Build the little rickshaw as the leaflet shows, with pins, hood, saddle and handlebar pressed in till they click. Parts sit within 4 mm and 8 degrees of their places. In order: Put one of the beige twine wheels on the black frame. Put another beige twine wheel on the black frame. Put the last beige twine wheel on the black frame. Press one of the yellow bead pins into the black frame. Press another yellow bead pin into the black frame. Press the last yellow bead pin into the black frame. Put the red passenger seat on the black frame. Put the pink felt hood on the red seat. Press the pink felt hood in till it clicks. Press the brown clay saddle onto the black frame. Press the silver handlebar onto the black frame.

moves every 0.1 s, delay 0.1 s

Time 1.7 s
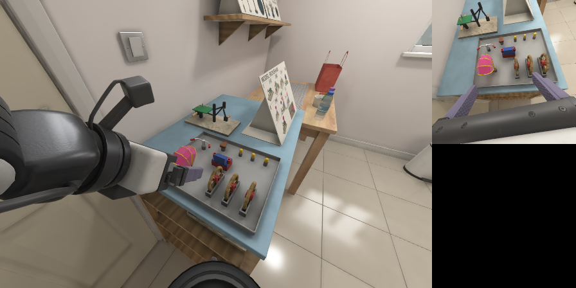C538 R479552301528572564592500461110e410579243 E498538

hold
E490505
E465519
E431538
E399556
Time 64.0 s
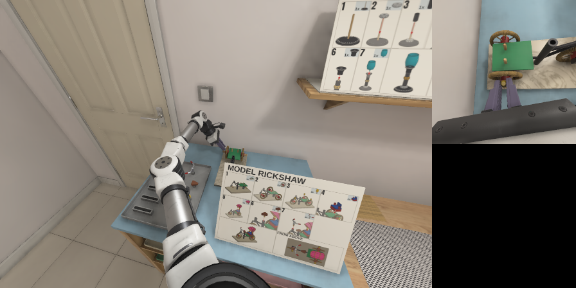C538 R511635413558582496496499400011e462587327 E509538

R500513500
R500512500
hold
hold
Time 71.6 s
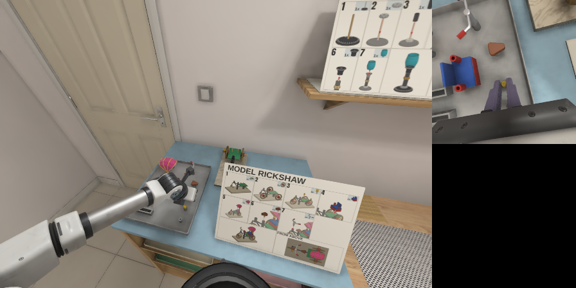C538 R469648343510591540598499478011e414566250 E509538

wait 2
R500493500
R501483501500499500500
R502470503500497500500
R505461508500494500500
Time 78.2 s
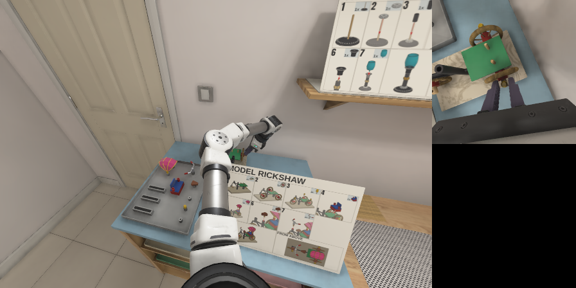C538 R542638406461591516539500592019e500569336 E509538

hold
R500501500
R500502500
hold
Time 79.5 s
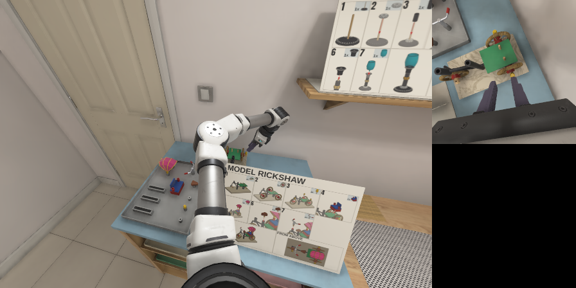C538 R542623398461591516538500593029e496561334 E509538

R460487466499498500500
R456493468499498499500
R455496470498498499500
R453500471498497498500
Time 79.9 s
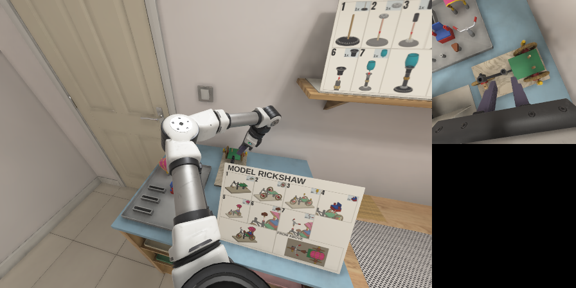C538 R525617384461591514536501593029e476553328 E509538

R452501473498497498500
R451503474498497497500
R452504474498497496500
R452505474499497496500
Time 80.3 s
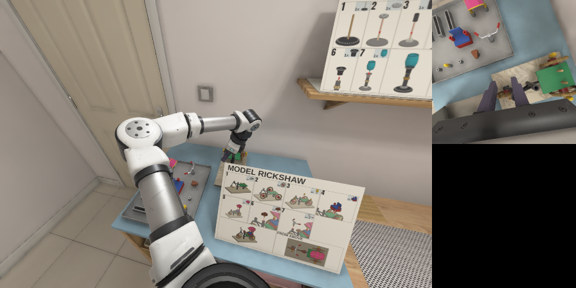C538 R506618373464593511532501595029e457550317 E509538

R453505474499497497500
R454507473499496497500
R456509471499496497500
R460511465499496498500e467506459
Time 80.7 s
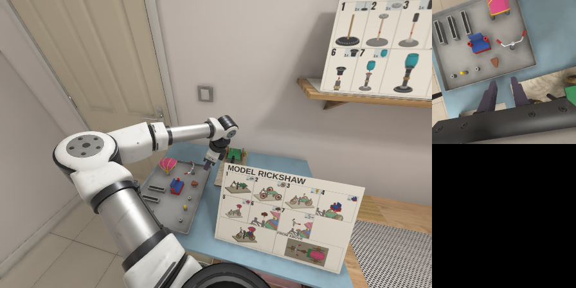C538 R487620361468594509527500596029e439549302 E509538

R467513460499497500500
R478516456500497502500
R488519453501497505500
R494522454502498507500
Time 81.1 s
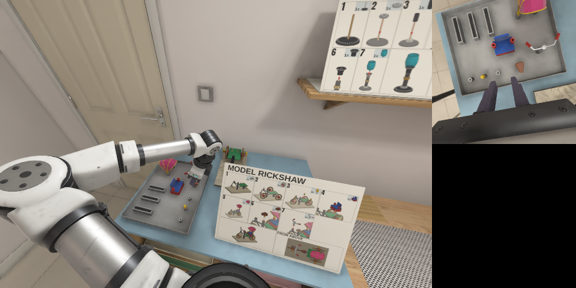C538 R475626344467594508523500597029e427550286 E509538

R496523459501499507500
R494520472500499504500
R493516486500499502500
R495509495
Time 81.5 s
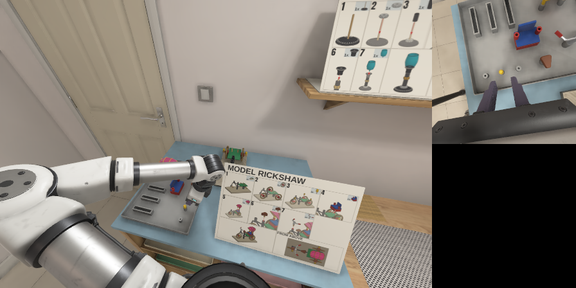C538 R473635330460591509521500598029e425550280 E509538

hold
hold
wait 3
R500500501
hold
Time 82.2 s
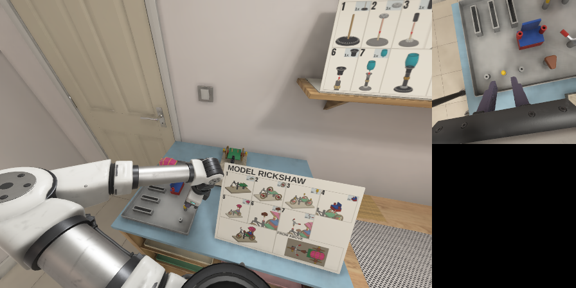C538 R472636329459591509521500598029e424551280 E509538

hold
hold
R496506501
R492514501
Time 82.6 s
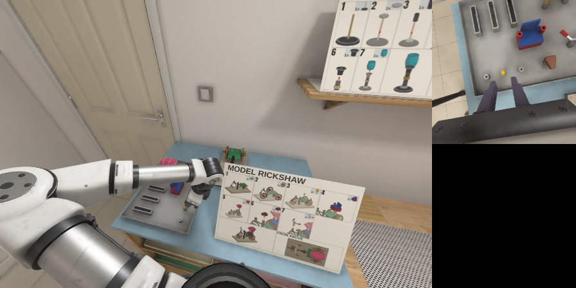C538 R472636329459591509521500598029e424551280 E509538

R488522502
R487526503
R489523502
R493516501
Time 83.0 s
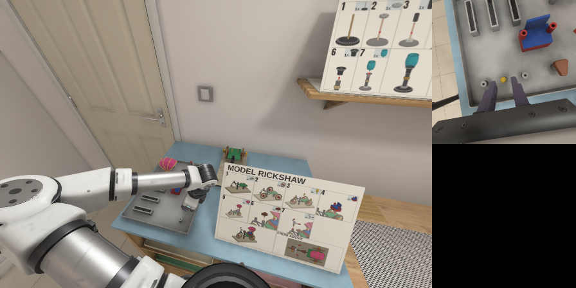C538 R467646330459591508521500598029e423555279 E509538

R496508501
hold
R500500500
R500499499500500500471
hold
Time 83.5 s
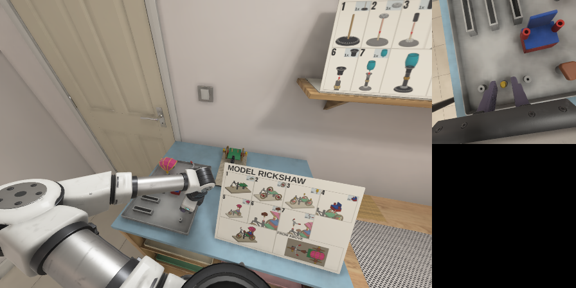C538 R466649330459591509521500598029e422558279 E509538

R500500500
hold
hold
hold
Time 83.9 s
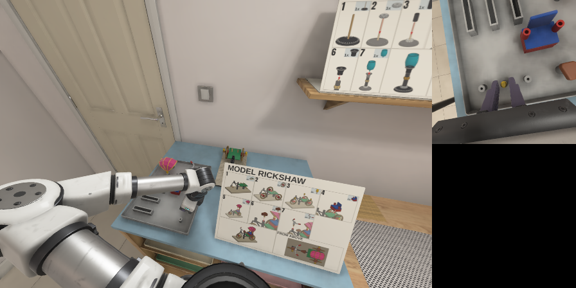C538 R466648330459591509521500598014e422558279 E509538

hold
hold
R500493500
R501485501
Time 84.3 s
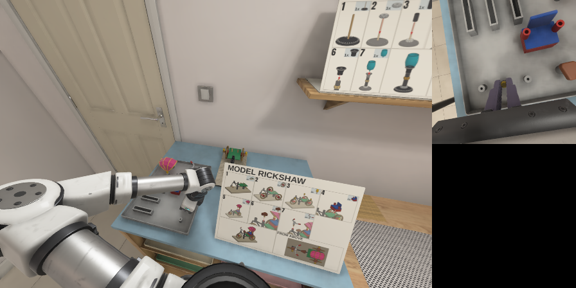C538 R466648330459591509521500598011e422558279 E509538

R506479505499501500500
R511477511498501498500
R517475523497501495500
R522474534495502493500
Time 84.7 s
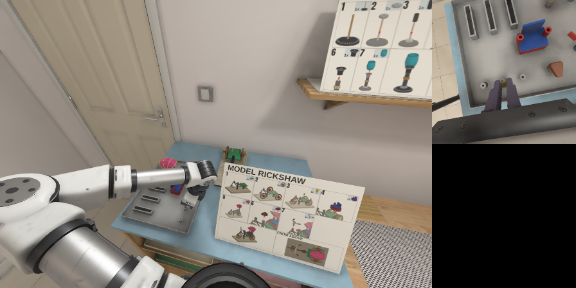C538 R468641333460591508522501598011e423554279 E509538

R526475539493502492500
R529478540492501493500
R533482537492501495500
R538485534492501497500
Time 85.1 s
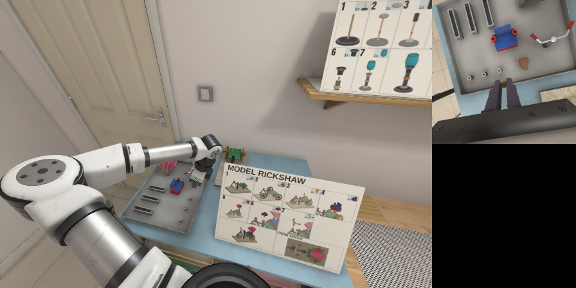C538 R478631348470595500524508597011e429553291 E509538

R543489528493502500500
R548493522494502503500
R551496514498503505500
R552497508502503505500e541501533
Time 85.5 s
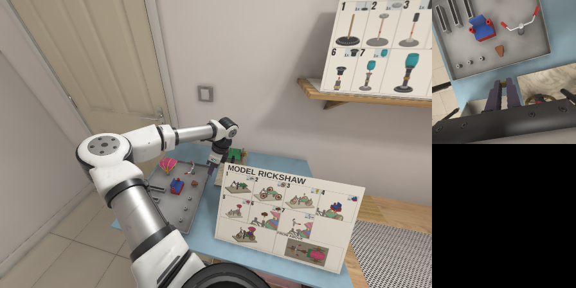C538 R495626360471595490527518595011e444554309 E509538

R551499505507505505500
R548501506512507504500
R540505511514507503500
R531510515514506502500
